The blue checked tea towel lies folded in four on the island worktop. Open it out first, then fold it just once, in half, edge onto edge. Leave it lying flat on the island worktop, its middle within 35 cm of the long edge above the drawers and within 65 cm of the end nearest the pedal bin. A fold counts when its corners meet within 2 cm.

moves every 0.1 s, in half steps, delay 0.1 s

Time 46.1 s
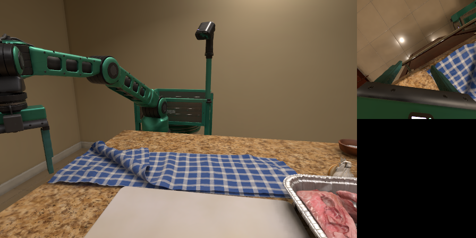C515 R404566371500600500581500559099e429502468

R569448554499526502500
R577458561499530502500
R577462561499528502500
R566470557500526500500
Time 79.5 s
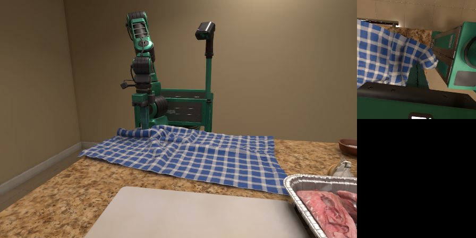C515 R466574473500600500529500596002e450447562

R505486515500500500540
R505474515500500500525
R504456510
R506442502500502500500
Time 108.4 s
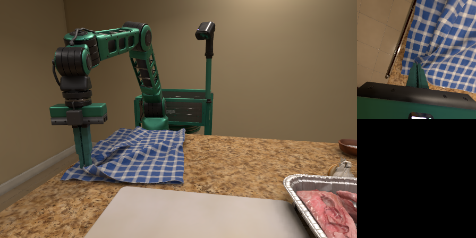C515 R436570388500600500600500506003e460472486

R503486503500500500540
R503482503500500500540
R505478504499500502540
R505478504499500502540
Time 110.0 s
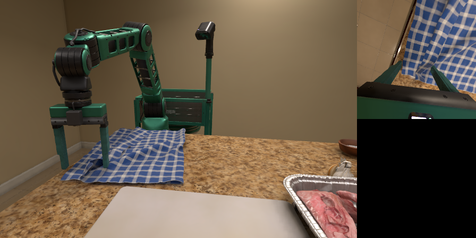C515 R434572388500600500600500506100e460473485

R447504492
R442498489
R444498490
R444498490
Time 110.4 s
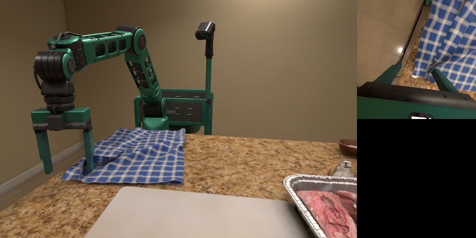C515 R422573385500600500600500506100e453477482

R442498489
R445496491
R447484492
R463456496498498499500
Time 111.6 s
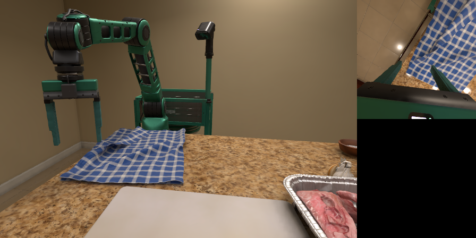C515 R435553398500600500596500528100e462464497

R577492576500462500500
R577500583502458501500
R575506586502454501500
R573508587502452501500
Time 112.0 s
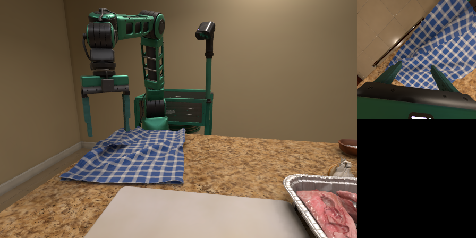C515 R451554415500600500583500555100e476456512

R574506588500452500500
R574506588500452500500
R572504585500454500500
R567504579502458501500
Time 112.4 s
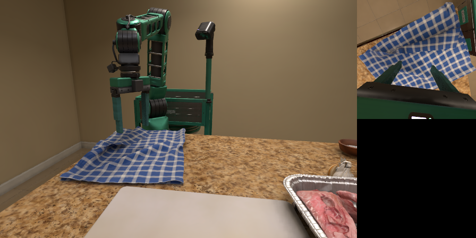C515 R466556433501600499559500581100e480449532

R560504571502462501500
R547502555500470500500
R530500538500482500500
R517498522500490500500
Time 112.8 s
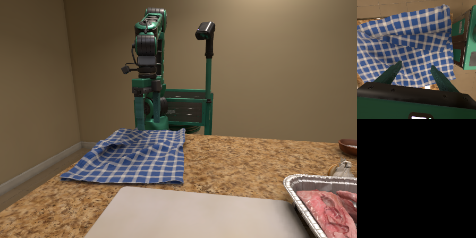C515 R476557444501600500540500592100e475447543

hold
hold
hold
R513502499500496500528
R528508494499488502500
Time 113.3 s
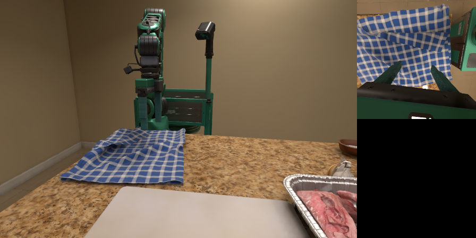C515 R477557444501600500537500593100e476447543

R548514487499480502500
R563518482500474500500
R575528479500468500500
R574532478500468500500
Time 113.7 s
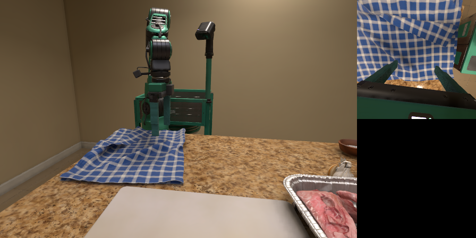C515 R490562440500600500519500598128e483448537

R554540485498478499500
R523544496498490499500e548522446
R508536501
R504522501
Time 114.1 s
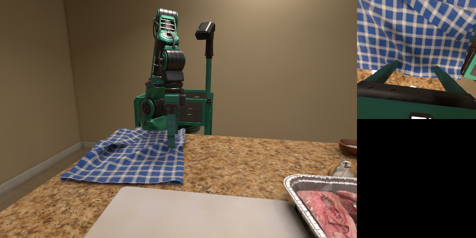C515 R497571438500600500508500600128e491451531

R500514504
R500512504
R501506503
hold
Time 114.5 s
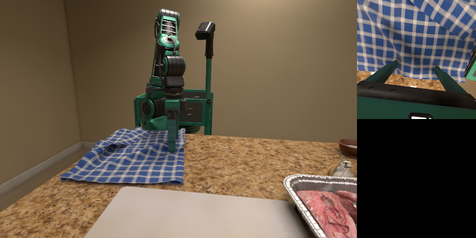C515 R497574438500600500508500600128e492451530

R501498503
hold
hold
R510500497500502500500
R523502492500504500500
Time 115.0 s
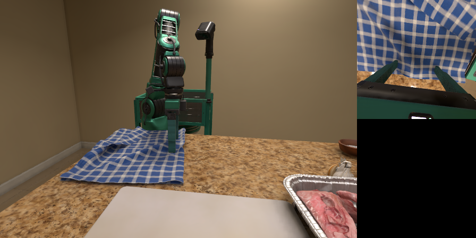C515 R498574437500600500509500600128e492452529

R534502486500508500500
R541502484500510500500
R543502483500510500500
R542502482500510500500
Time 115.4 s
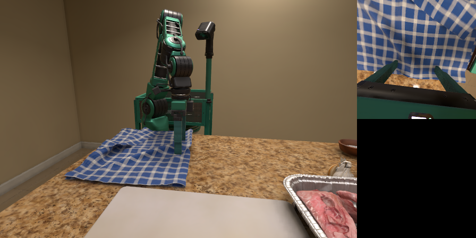C515 R505574433500600500516500599128e496453526

R542502480500510500500
R545504479500510500500
R544504481500510500500
R542504482501510498500
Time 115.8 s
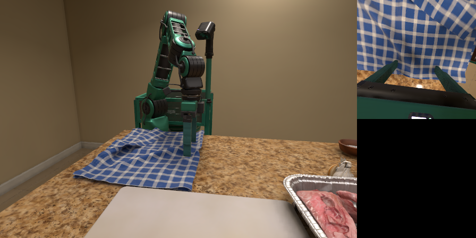C515 R514574429499600500523500597128e499456521

R538504485499510497500
R530502489498508499500
R521496496500504500500
R509486499
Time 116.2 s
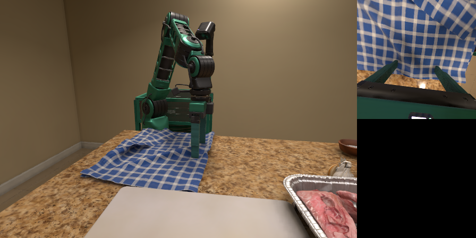C515 R520574426500600500529500596128e501458518

R502464501
R499448502
R501462503
hold
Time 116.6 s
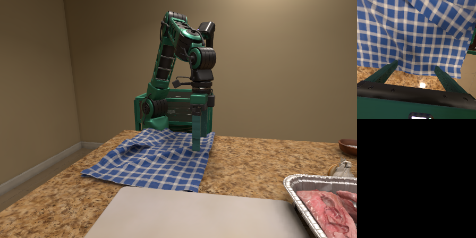C515 R520566425500600500529500596128e499456520

hold
hold
R493494517500500500460
R485490533500502500460
R473484552500504500460
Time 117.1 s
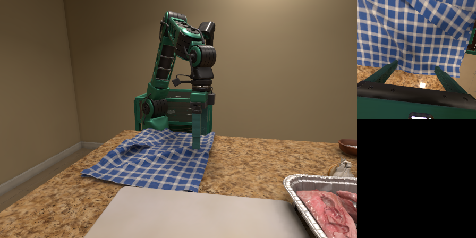C515 R519566427500600500529500596128e497455523

R468482565500504500500
R465478572500504500460
R466480568499504502475
R474486554499504502500
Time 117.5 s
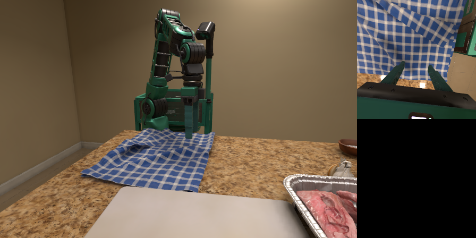C515 R512562441501600500532500595067e487449537

R483490536
R492494520
hold
hold
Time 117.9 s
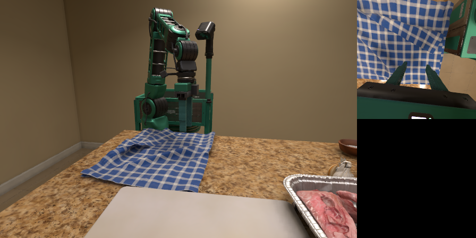C515 R509561447500600500533500594065e483448541

hold
R496512505500504500500
R491528507500508500500
R488542508500508500500
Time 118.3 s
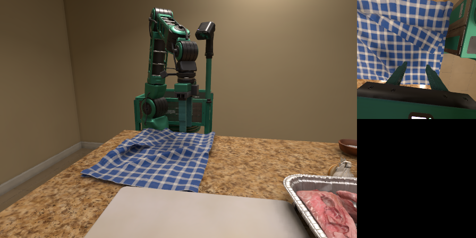C515 R508563447500600500535500594065e484448540

R485546509500506500500
R477538514
R467524517
R459510520
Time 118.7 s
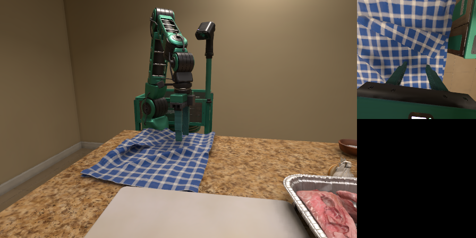C515 R504572449500600500539500592065e484448539

R454502523
R452496522
R454496523
R452498524
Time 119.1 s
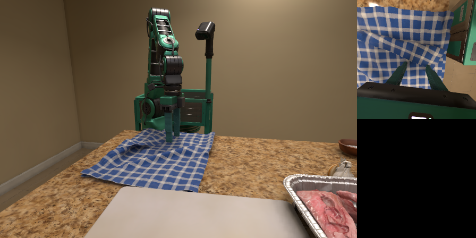C515 R494573453500600500538500592065e478447543

R452498522
R452498522
R454496523
R452496524
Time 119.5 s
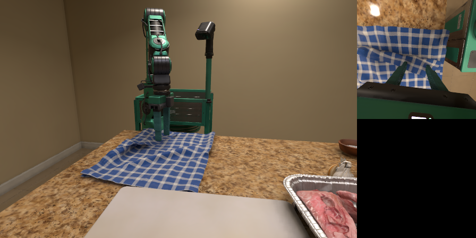C515 R483573457500600500538500592065e472446547

R452496522
R460498518
R470498516
R483498510
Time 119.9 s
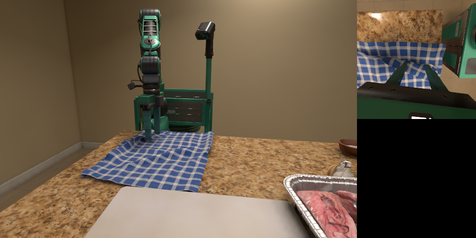C515 R474573461500600500539500592065e468446551

hold
hold
hold
R506480502500500500490
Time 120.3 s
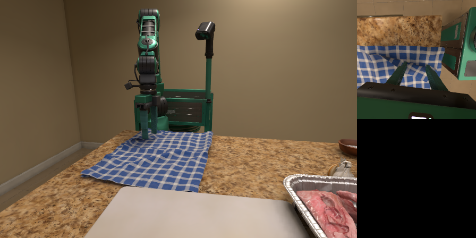C515 R472573462500600500538500592065e467446551

R513466499500502500490
R541472490500506500490
R569486483500512500478
R582494479500514500500
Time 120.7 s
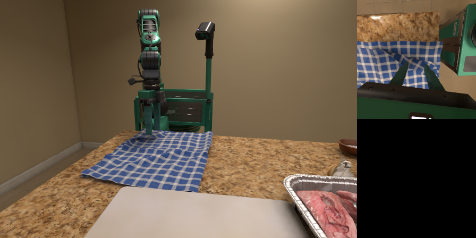C515 R480568459500600500543500590055e468446551

R577498481500514500500
R555514487500510500500
R522526500
R491524511
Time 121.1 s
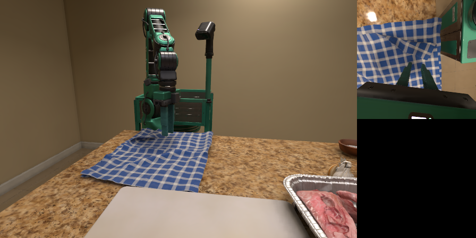C515 R491571456500600500549500587032e475446545

R470514520
R462504524
R459500527
R459496527
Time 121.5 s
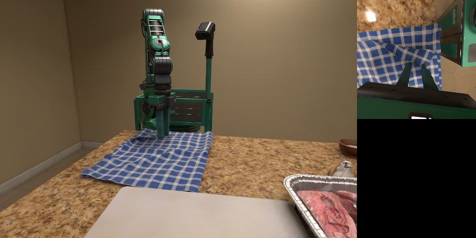C515 R484574460500600500549500587032e471446549

R456496528
R458496529
R458498529
R459498527
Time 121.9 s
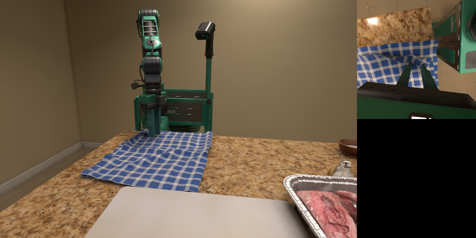C515 R475574466500600500549500587032e465446554

R457498526
R458496529e495500491
R458496529
R466498525
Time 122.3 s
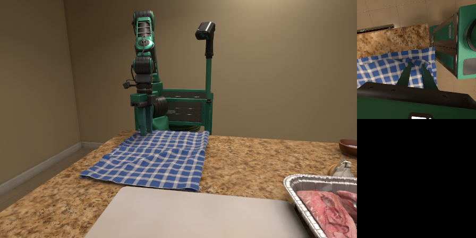C515 R466573471501600500549500587032e457446560

R470498520
R484498513
hold
hold
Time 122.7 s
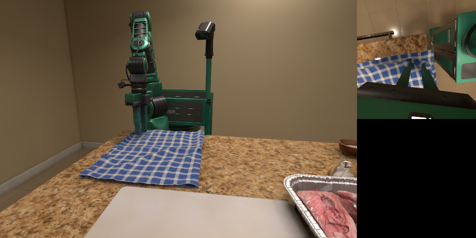C515 R461573473500600500549500587032e455446562

hold
hold
hold
R502498505
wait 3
